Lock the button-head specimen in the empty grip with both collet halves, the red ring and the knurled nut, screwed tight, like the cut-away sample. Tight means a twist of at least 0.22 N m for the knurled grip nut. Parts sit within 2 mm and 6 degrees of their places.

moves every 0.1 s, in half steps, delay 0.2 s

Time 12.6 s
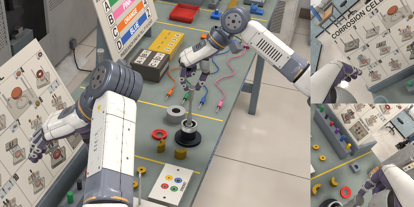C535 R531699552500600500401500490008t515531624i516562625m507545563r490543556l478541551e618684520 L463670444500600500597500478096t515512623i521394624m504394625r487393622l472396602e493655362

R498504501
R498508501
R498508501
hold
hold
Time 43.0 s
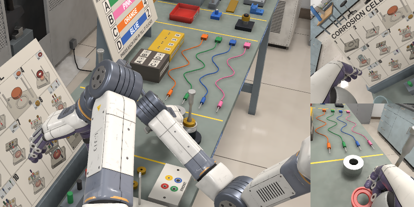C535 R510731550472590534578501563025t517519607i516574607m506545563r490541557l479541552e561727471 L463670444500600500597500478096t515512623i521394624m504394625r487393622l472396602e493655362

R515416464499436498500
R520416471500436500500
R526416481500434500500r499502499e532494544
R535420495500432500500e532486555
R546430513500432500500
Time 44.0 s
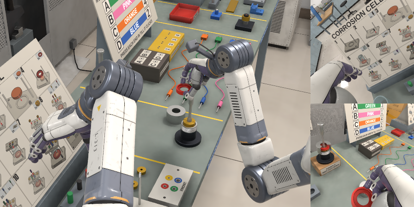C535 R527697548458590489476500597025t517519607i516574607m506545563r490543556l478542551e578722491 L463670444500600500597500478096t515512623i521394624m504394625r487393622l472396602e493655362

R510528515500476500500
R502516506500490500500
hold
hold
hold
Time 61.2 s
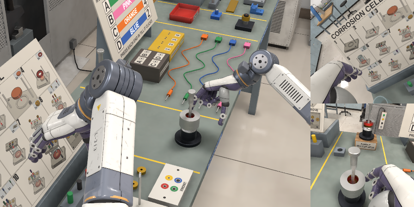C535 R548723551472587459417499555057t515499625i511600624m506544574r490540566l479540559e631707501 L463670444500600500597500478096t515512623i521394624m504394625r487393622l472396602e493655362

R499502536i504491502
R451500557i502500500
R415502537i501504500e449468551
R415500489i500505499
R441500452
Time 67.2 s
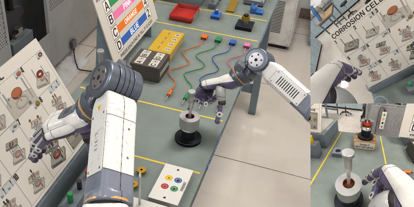C535 R538724556473586457416500554054t515499625i515593626m506544574r490540566l479540559e626703507 L463670444500600500597500478096t515512623i521394624m504394625r487393622l472396602e493655362

R531500504
R558502518
R569502504
R565502471i501492501
R551500454i502490501
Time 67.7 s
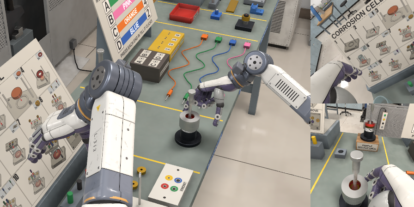C535 R545724553472586458416500555058t515499625i513601624m506544574r490540566l479540559e630705503 L463670444500600500597500478096t515512623i521394624m504394625r487393622l472396602e493655362

R528500487i504489502
R498500534i505491502
R451500554i501499501
R415502537i499503500
R414502491i499504500e465484527
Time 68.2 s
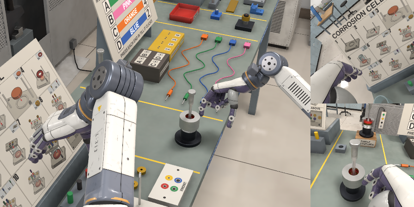C535 R544724556473586457416500554053t515499625i516590626m506544574r490540566l479540559e631705503 L463670444500600500597500478096t515512623i521394624m504394625r487393622l472396602e493655362

R441500455
R491500468
R533500503
R560502517i500498500
R569502504
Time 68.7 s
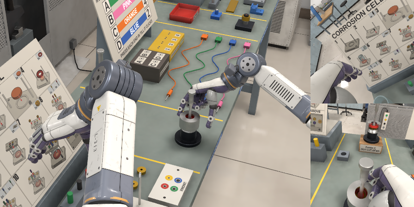C535 R537724552473586458416500554057t515499625i516599625m506544574r490540566l479540559e627704505 L463670443500600500597500478096t515512623i521394624m504394625r487393622l472396602e493655362

R565500471i500491501
R551500454i501490502
R528500487i503489502
R498500534i505491502
R451500554i501499500
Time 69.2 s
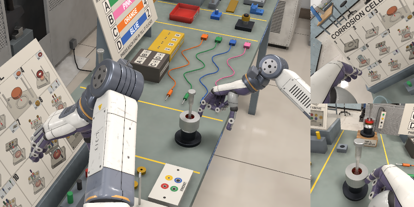C535 R550724549472586458417499555054t515499625i514592626m506544574r490540566l479540559e635708498 L464670444500600500597500478096t515512623i521394624m504394625r487393622l472396602e493655362

R415502537i500503500
R415500489i499504500
R442500454i500503500e494502502
R491500468
R531500504
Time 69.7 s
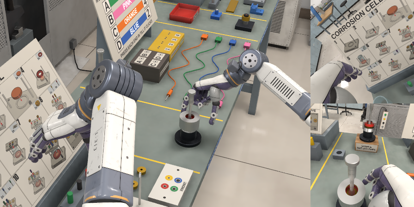C535 R535724553473586457416500554054t515499625i515594626m506544574r490540566l479540559e626704506 L463670444500600500597500478096t515512623i521394624m504394625r487393622l472396602e493655362

R558502518i500498500
R569502504i499494501
R565500471i500492501
R553500453i501490502
R529500486i503489502
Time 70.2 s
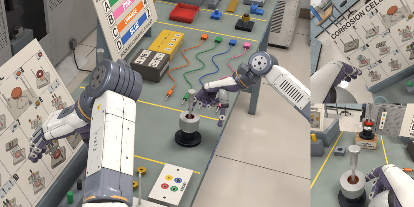C535 R547724552472586458417500555058t515499625i512601624m506544574r490540566l479540559e633706501 L463670444500600500597500478096t515512623i521394624m504394625r487393622l472396602e493655362

R498500534i505490502
R450500555i501499500
R419502544i500503500
R436500522i500504500
Ri500503500
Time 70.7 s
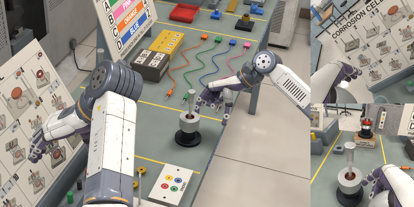C535 R540724558473586457416500554054t515499625i515592626m506544574r490540566l479540559e628703506 L463670444500600500597500478096t515512623i521394624m504394625r487393622l472396602e493655362

hold
hold
R498502501
hold
hold
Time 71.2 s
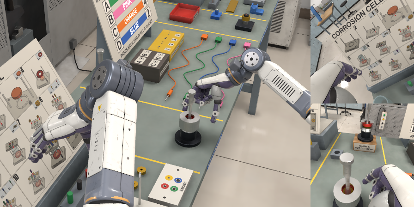C535 R538724558473586458416500554055t515499625i515594626m506544574r490540566l479540559e626702507 L463670444500600500597500478096t515512623i521394624m504394625r487393622l472396602e493655362

hold
R483498468
R470500445
R492502465
R531500504
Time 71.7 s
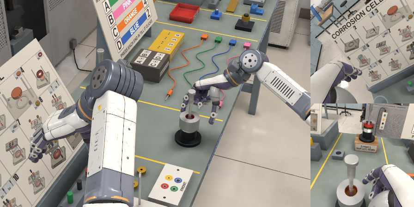C535 R535724552473586458416500554055t515499625i515595626m506544574r490540566l479540559e626704506 L463670444500600500597500478096t515512623i521394624m504394625r487393622l472396602e493655362

R558500518e529498489
R569500504i499494501
R565500471i500491502
R551500454i501489502
R528500487i503488502
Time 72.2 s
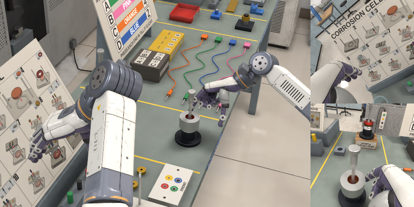C535 R547724552472586458417499555058t515499625i512601624m506544574r490540566l479540559e633706501 L463670444500600500597500478096t515512623i521394624m504394625r487393622l472396602e493655362

R496500535i504490502
R450500555i501500500
R416504539i500504500
R416502491i500505499
R442498454
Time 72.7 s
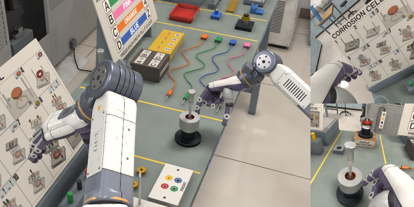C535 R539725557473586457416500554054t515499625i515592626m506544574r490540566l479540559e628703506 L463670444500600500597500478096t515512623i521394624m504394625r487393622l472396602e493655362

R489498467
R531500504
R558502518
R569502504
R565502471i500491502e548514463
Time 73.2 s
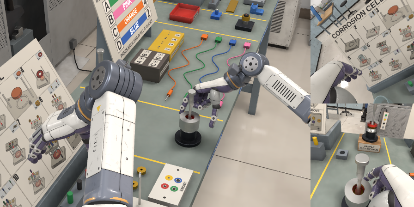C535 R542724554472586458416500555058t515499625i515601624m506544574r490540566l479540559e629704504 L463670444500600500597500478096t515512623i521394624m504394625r487393622l472396602e493655362

R553500453i501490503
R528500487i502488503
R498500534i504490503
R450500555i501499500
R415502537i500504499
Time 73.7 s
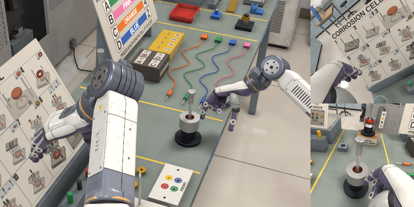C535 R550724552472586458416500555052t515499625i515590626m506544574r490540566l479540559e635706500 L463670443500600500597500478096t515512623i521394624m504394625r487393622l472396602e493655362

R415500489
R442500454
R489500467
R531500504
R554500523
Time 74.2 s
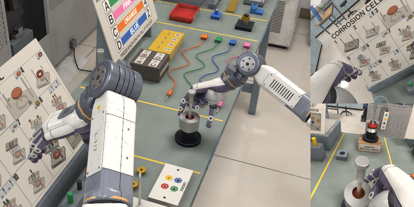C535 R536724551473587458416500554056t515499625i515598625m506544574r490540566l479540559e627704506 L463670443500600500597500478096t515512623i521394624m504394625r487393622l472396602e493655362

R557502519i500494501
R527500521i501493501
R489498524i501493501
R449500501i500498501
R431502477i500501500e480492513
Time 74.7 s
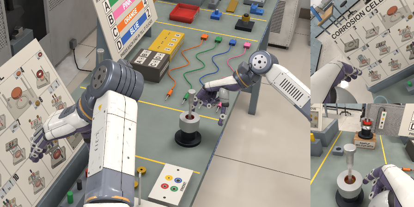C535 R543724557472586458416500554054t515499625i515593625m506544574r490540566l479540559e629703506 L464670444500600500597500478096t515512623i521394624m504394625r487393622l472396602e493655362

R447502472
R473498484
R491500496
hold
hold
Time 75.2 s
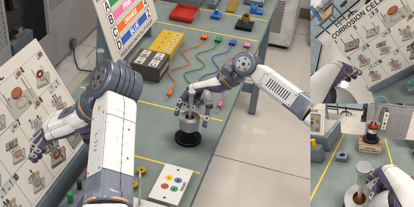C535 R532725553473586458416500554054t515499625i515594625m506544574r490540566l479540559e625702508 L463670444500600500597500478096t515512623i521394624m504394625r487393622l472396602e493655362

hold
R502500499
hold
hold
hold
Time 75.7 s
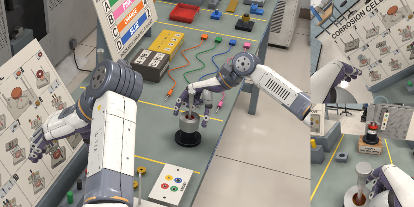C535 R532725553473586458416500554054t515499625i515594625m506544574r490540566l479540559e625702508 L463670444500600500597500478096t515512623i521394624m504394625r487393622l472396602e493655362

R502500499
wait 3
Rt500504500i500495500
hold
Ri500495500
Rt500504500i500495500
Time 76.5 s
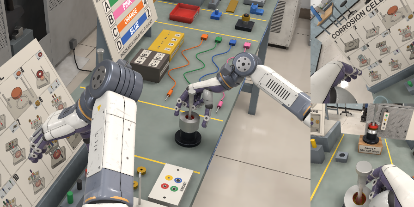C535 R532725553473586458416500554049t515503625i515589625m506544574r490540566l479540559e625702508 L463670444500600500597500478096t515512623i521394624m504394625r487393622l472396602e493655362

Ri500495500
Rt500504500i500495500
Rt500503500i500495500
Rt500503500i500495500
Rt500503500i499500500
Rt500503500i500501500
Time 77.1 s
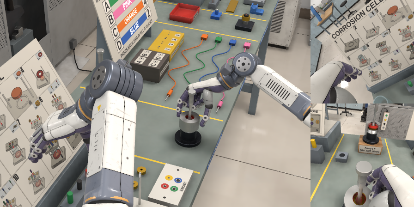C535 R532725553473586458416500554040t515509625i515583625m506544574r490540566l479540559e625702508 L463670444500600500597500478096t515512623i521394624m504394625r487393622l472396602e493655362

Rt500503500i500501500
Rt500503500
Rt500503500
Rt500503500
Rt500503500
Ri500496500
Rt501512499i501486499m500500498r500501498l500500499
Rt501521496i502477497m500500497r500500497l500500497
R500500500500502500500t501524495i502476496m500500497
R502500499500514500500t502525495i502474496m500500497r500500497
R502500499500528500500t502525495i502474495m500500497r500500497l501501498
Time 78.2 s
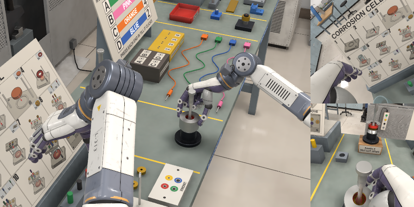C535 R532725553472586458416500555033t515514624i516582625m506544572r490540564l478540557e625702507 L463670444500600500597500478096t515512623i521394624m504394625r487393622l472396602e493655362

R503500498500536500500m500500497l501501498
R503502498500536500500t505525495m500500497r500500497l501501498
R502502499501526502500t508525496m500500497l500500498
hold
R500502500t511525496m500500497r500501497l500500498
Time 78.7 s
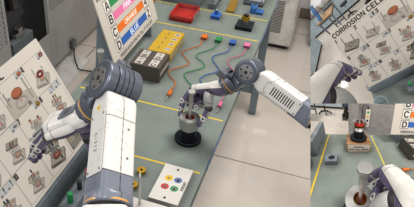C535 R532725553463586466432500574033t510515624i517582626m506544567r490540559l479541553e630705503 L463670444500600500597500478096t515512623i521394624m504394625r487393622l472396602e493655362

hold
Rt511525495i500474495m500501497l500501498
R499502498500508500500
R501502497500522500500t512525495r500501499l500501499
R500502496500534500500
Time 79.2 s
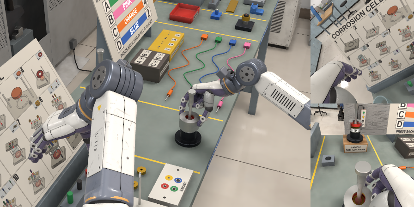C535 R533725553462586467434500576033t510515624i515581625m506545563r490541557l478541551e630706503 L463670444500600500597500478096t515512623i521394624m504394625r487393622l472396602e493655362

R498502494500538500500
R497502495500530500500t513525495r499502499
hold
R500502500500508500500
R500502500
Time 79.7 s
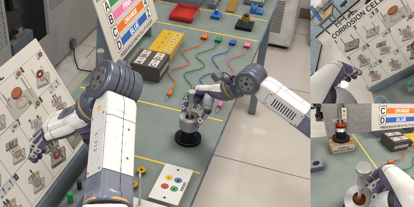C535 R532725552456586475451500587033t512515624i516582626m506545563r490543556l478542551e631709499 L463670444500600500597500478096t515512623i521394624m504394625r487393622l472396602e493655362

Rt513525495
Rt510519497i500481497
R500500500t504506500i500493500
Rt500499500i500501500
R500498500t500497500i500503500
R500494500t500495500i500505500
R509474504t502481500i499517500m500499505r500498504l500498504
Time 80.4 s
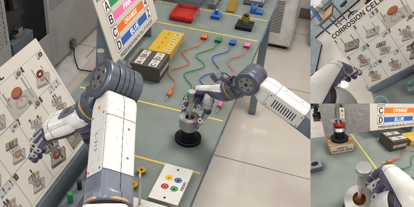C535 R532725552456587476452500588037t511513624i516584626m506545563r489543556l478542551e632709499 L463670444500600500597500478096t515512623i521394624m504394625r487393622l472396602e493655362

R519452512t503481500i499517499m500499506l500499503e510480512
R530428517t503486500i499509499m500500506r500498507l501498506
R536410520t502496500m500500506r500500504
R542392521m500500505r500500502l500500503
R544390522m500499504r500500502l500500502
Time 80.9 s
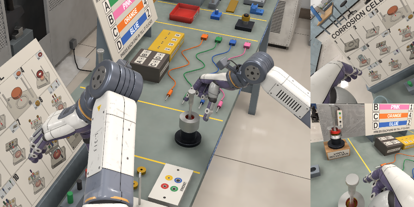C535 R538711555455586477453500588062t514493624i515596626m506544570r490541562l478539556e633704502 L463670444500600500597500478096t515512623i521394624m504394625r487393622l472396602e493655362

R538408519m500500502
R528432515r500500502l501499502
R514464508r500500502l501500501
R505486504l501500501
hold
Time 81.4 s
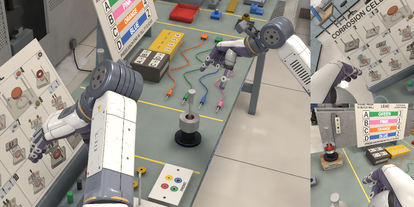C535 R546691559456586477453500588061t515494624i515595627m506544574r490541565l479539559e632698507 L463670444500600500597500478096t515512623i521394624m504394625r487393622l472396602e493655362

Rr500499501
hold
hold
hold
hold
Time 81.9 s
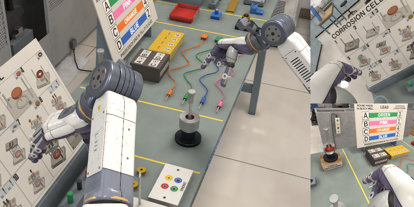C535 R546691560456587476453500588061t515494624i515595627m506544574r490540566l479539559e632697508 L463670444500600500597500478096t515512623i521394624m504394625r487393622l472396602e493655362

hold
hold
hold
hold
hold
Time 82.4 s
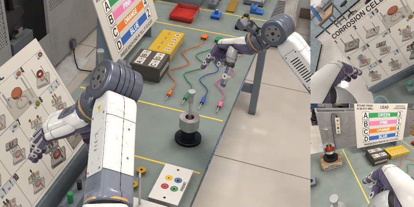C535 R546691560456587476453500588061t515494624i515595627m506544574r490540566l479539559e632697508 L463670444500600500597500478096t515512623i521394624m504394625r487393622l472396602e493655362

done
